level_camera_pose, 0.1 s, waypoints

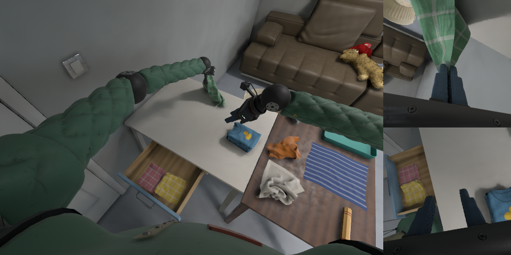R 165 550 458, -49 82 30, 59 6 80, 39. L 108 715 984, 22 74 64, -96 5 27, 2. Base. Head 6 53. Camera 1688, 0 81 59, 100 0 0
R541638365451582530559506580039 L527679496522574564404505527002 B500500500 E500500

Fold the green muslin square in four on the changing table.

R541638365451582530560506580039 L527673495522574564404505526006 B500500501 E498500
